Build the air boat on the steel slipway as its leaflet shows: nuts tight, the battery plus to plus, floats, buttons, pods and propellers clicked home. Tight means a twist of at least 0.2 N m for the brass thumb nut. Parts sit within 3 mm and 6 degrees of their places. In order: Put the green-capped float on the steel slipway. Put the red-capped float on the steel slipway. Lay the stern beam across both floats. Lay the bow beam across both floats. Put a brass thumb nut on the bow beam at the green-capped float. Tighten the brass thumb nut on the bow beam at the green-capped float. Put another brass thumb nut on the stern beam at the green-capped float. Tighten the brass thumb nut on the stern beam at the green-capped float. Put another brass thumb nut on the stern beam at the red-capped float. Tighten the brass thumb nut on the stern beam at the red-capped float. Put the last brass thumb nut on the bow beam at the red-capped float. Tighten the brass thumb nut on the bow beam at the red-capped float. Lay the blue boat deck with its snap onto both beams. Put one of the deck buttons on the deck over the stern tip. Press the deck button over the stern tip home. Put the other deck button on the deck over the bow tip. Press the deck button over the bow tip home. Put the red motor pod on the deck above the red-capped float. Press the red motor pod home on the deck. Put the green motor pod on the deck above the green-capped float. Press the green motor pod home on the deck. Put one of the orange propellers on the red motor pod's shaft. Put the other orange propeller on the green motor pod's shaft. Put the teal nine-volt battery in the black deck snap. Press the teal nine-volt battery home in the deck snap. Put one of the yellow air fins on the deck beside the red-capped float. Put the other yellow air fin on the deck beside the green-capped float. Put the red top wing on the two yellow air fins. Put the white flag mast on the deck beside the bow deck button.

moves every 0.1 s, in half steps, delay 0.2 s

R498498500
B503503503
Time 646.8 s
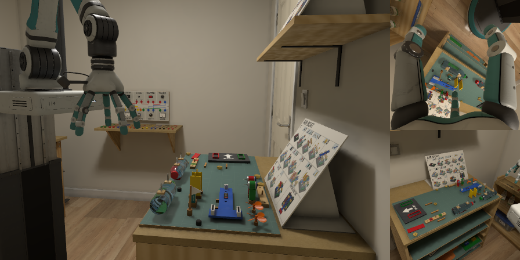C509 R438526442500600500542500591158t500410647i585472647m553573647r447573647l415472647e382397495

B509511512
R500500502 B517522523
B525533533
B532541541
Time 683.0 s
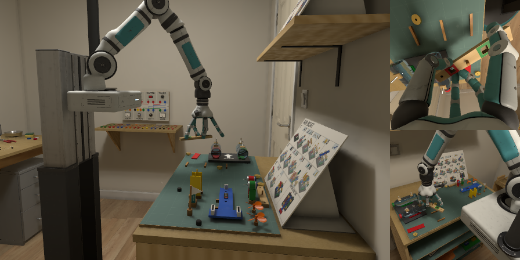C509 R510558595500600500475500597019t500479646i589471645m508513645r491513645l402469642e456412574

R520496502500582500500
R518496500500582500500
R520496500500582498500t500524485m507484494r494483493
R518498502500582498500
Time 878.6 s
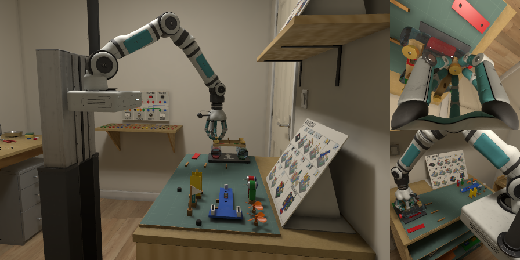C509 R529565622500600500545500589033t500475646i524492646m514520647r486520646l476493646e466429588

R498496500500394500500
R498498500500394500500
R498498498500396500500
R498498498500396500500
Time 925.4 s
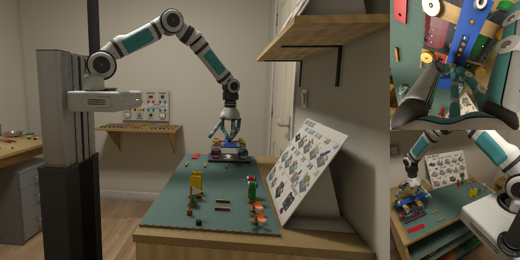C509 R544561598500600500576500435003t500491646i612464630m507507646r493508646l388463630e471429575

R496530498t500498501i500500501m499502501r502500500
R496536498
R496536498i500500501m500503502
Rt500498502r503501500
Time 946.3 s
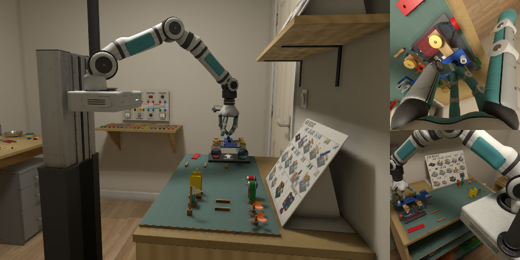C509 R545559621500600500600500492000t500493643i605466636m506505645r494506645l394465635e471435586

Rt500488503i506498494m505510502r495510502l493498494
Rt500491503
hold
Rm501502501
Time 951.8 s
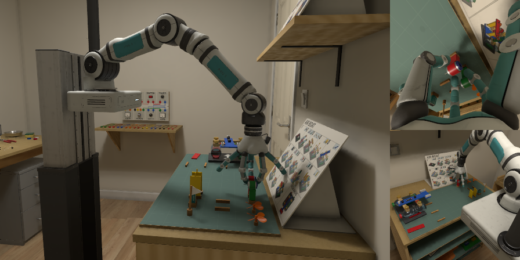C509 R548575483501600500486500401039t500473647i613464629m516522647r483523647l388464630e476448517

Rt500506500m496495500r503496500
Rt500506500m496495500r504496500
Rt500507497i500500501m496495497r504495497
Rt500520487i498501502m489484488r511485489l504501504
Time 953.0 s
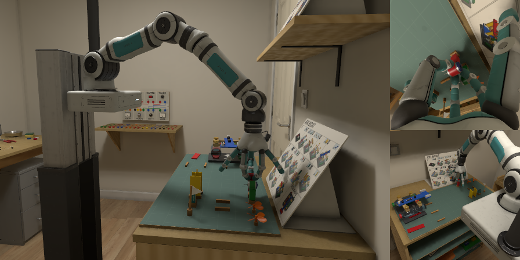C509 R548572483500600500487500401022t500483645i604467637m510517646r488517646l397467638e475446518

R491410565500470500500i493502504l504501502
R486424591500462500500t500525483i493502504m487478484r514479485l505502503
R484444611500456502500i494502503l505502503
R483460619500454502500t500528479i495501502m485476481r516477482l505501502
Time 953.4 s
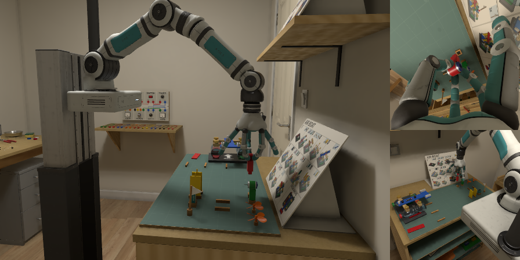C509 R548555491501600500503500400023t500482646i596469642m511516646r488517646l402468641e471432523

R483472623502454500500t500531477m484474479r517475480
R483480623502452500500t500532475m483473477r518474478l503501501
R483484623500452502500l502501501
R483488625500452502500t500530477m484474479r517475480l502501501
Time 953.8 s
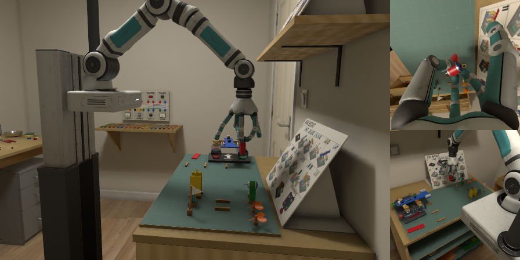C509 R545546517501600500537499407022t500482646i589471645m511516646r488517646l409470644e466420536

R481492625502452500500
R481494623502452500500t500528480i499501501m486476482r515477482
R483498623502454500500t500530477m485473479r517475480
R483498623502454500500t500526482m487477483r514478484l501501501
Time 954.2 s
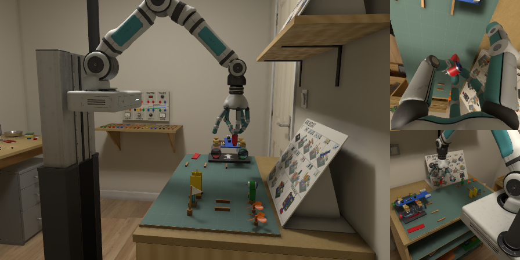C509 R542543544500600499568499427022t500483646i589471645m510516646r488517646l411471645e463415549

R483500623502452500500
R483504623502452500500t500523485m489479486r513480486l501500500
R483508619502454500500t500525483m488478484r514479485
R484512611500456500500t500525484m488478485
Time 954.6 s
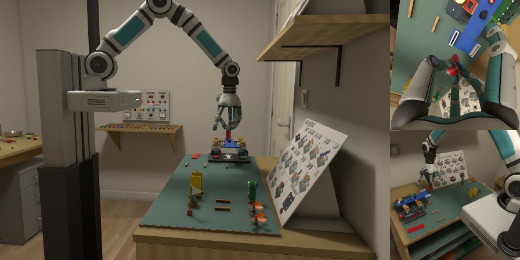C509 R538543572500600500590500455022t500482646i588472646m511516646r488517646l411472646e461414561

R487518587500466500500t500525483m488478484l499500500
R488528551502478500500t500527482i501500499m487477483r514478484
R496524522502490500500t500530478m485475480r516476481l499500500
R497512506502496500500
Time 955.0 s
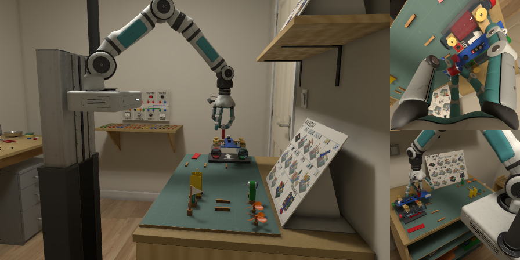C509 R536547596500600499599500486022t500482646i588472646m511516646r488516646l412471645e462417573

hold
Rt500528481m487476482r515477483
Rt500523485i499500501m489479486r512480487l501500500
hold
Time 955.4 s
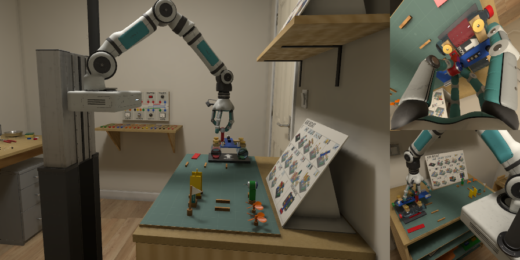C509 R535550599500600500600500491022t500482646i589472645m511516646r488516646l411471645e463419574

hold
R497498494
Ri501500500r513480486l499500500
hold
hold
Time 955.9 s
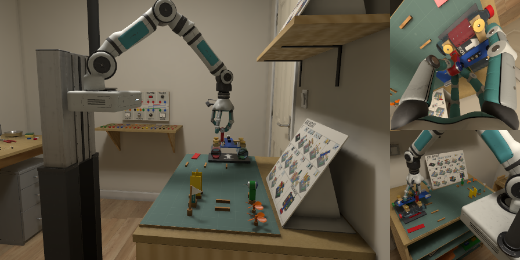C509 R535550599500600500600500491022t500482646i588472646m511516646r488516646l412471645e463419574

R498500500498496498500
R496504500498492498500
R496506500498494500500
R498506498
R498506498
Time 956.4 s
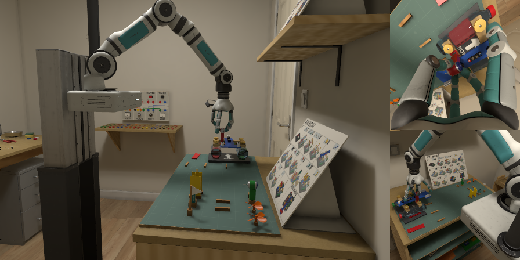C509 R535551599500600499600499494022t500482646i589471646m511516646r488516646l411471645e463419575

R496506498
R496508498
R496510498
hold
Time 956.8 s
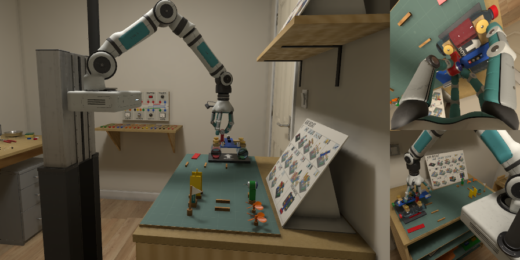C509 R535553599500600499600500495022t500482646i589471646m511516646r488516646l411471645e464420575

R498500498
Ri500499499m490479486r512480486
hold
Rt500518489m492484490r509485490
Rt500507497i501500500m497494497r503495497
Rt500499500i500501501m500501500r500501500
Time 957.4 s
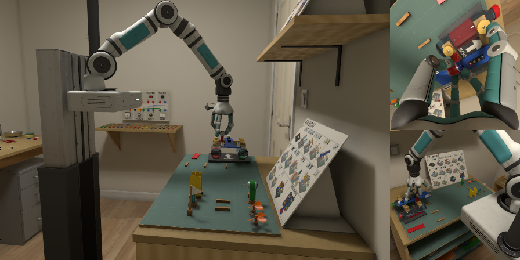C509 R535554599500600499600500495022t500482646i589471645m511515646r488516646l411471645e465421575

hold
Rt500500499m500501500r500501500
Rt500500499m500500499r499500499
Rt500498499m502502499r498502499
Rt500494500i508497496m504505500r496505500l492497496
Rt500494500i516495490m504505500l485495492
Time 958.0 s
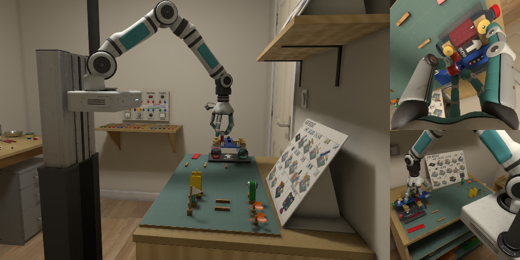C509 R535554599500600499600500495027t500479646i589472646m512517646r487518646l411471645e465421575

Rt500496501i516494490r499502501l485495491
Rm501501500l489496492
Ri509497492
Ri507498494l495498496
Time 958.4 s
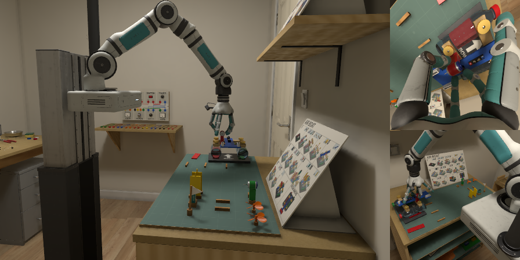C509 R535554599500600499600500495039t500473646i604466637m516522646r484522647l397466637e465421575

Ri506498495
hold
R498496498l496499496
R496486498l496499496
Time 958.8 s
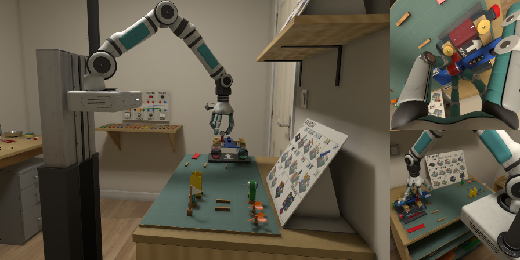C509 R535554599500600499600500495038t500473647i612464630m516522646r484522647l393465634e465421575

R496476498502500500500
R496472498i501500499l495498495
R496476498
R498484500
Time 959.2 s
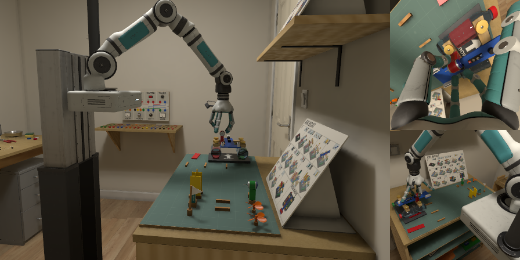C509 R535551599500600499600500495038t500473647i612464630m516522646r484522647l392465634e464420575

Rl498500498
R498498498i502499498l498500498
hold
Rt500502500r501498500l494498495
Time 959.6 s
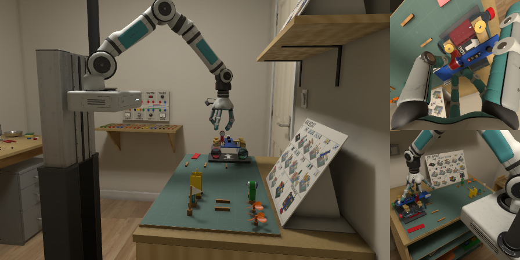C509 R535549599500600499600500495038t500473647i611464631m516522646r484522647l392465634e462418574

Rt500506500m498496501r503496500
Rt500509500m496494501r505493500
Rt500510500m494491500r506491500
R498498498502502500500t500511500m493490500r507490500
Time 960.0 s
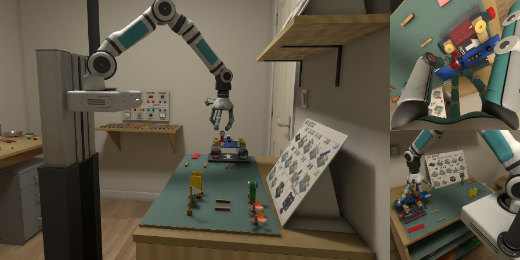C509 R535549599500600499600500495033t500477647i613463629m515521647r486520647l390464632e463418574

Rt500506499m496495499r504495499
Rt500505499m496495499r504495499
Ri499500500m498497498r502497498
Rt500508496i498501502m495493496r505493496l501500500
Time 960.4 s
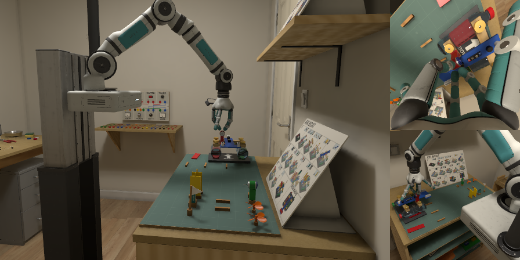C509 R535549599500600500600500494011t500488646i613463629m509512647r492511647l389464631e463418574

Rt500501500i500501500m498498500r501499500l499499498
Rt500504498i501500499m497497498r503497498l499500499
Rt500497502i503499497m500502501r500502501l496499496
Rt500499500i503499497m498499499r502500499l496499496
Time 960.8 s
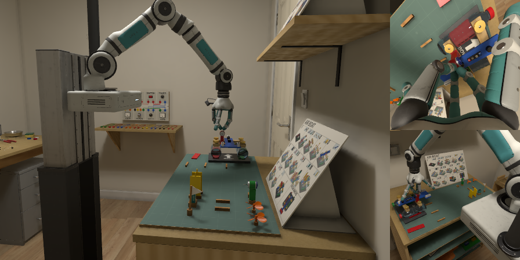C509 R535549599500600500600500494002t500493645i610465632m507508646r494507645l391465633e463418574

R496504500t500497502i504498496m499501501r500502501
R496512500
R498516498
R498520498500498500500i501500499
R496524500r500505503
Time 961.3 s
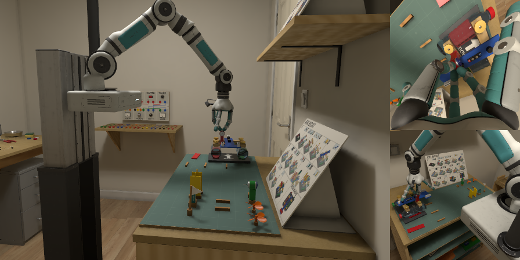C509 R535550599500600500600500494004t500490646i612463630m507509647r494506645l391465633e463419574

R494530499500500500500i501500499
R492530499r500506504
Rr500507505
Rr500508505
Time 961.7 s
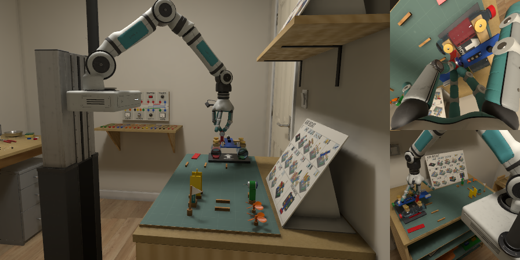C509 R535551599501600500600499494004t500489646i611464631m507509647r494505644l391465633e464420574

hold
R492528499r500510506
R492514499t500501500r500511506
R492500499
R492486499r499512506
R494478497r499511505
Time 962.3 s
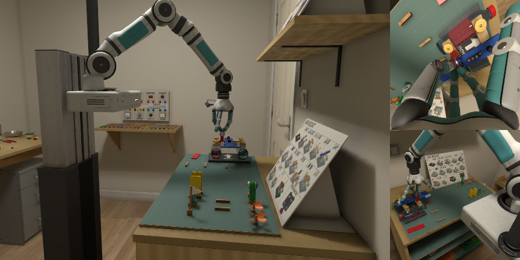C509 R535550599501600499600499494004t500490647i611464631m507509647r494505645l391465633e464419574

R496480496r500501500
Rr501494497
R498496498
Rr501495497
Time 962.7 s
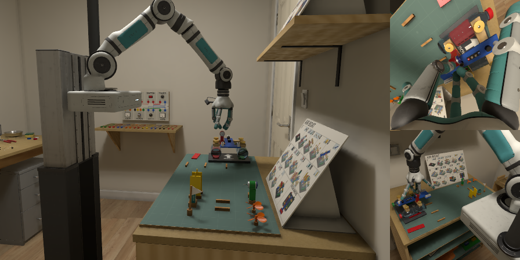C509 R535547599500600500600500494009t500490647i611464631m507509647r493515650l391465633e462417574

Rt500498500m500501500r500498498
Rt500495500m502504500r498502499
Rt500492500m504507500r496505499
Rt500492500r496506500
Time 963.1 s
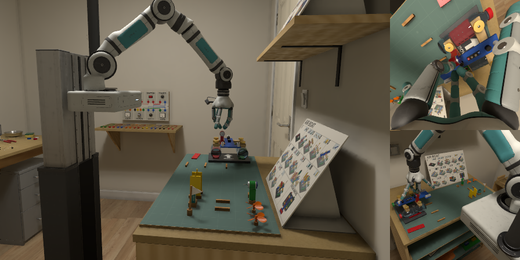C509 R535547599500600500600500494007t500489647i611464631m507509647r493510647l391465633e462417574

Rt500495500r497504500
hold
Rm501501500
hold
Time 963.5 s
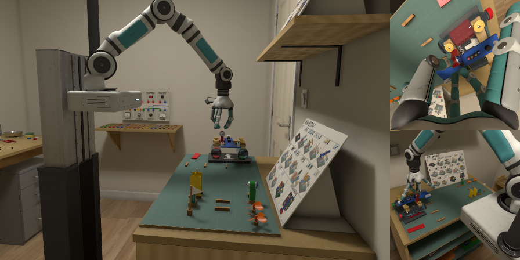C509 R535547599500600500600500494022t500481647i611464631m511515647r489515647l391465633e462417574

hold
R498490482500506500500t500497500m502503500r498503500
R500484460500514500500t500493500m504506500r496506500
R506486426500526500500t500492500m505507500r495507500
R509494396500536500500t500494500
R511498377500544500500
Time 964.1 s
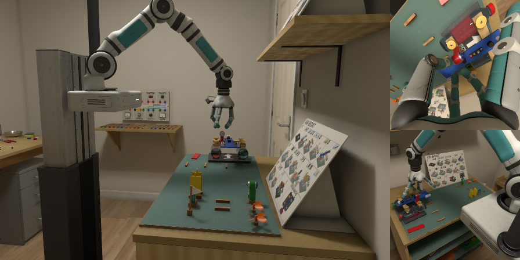C509 R535546595500600500599500489028t500478647i611464631m513518646r487518646l391465633e461416572

R510498368500548500500
R511498364500548500500
R511500364498548500500
R510500366498548500500
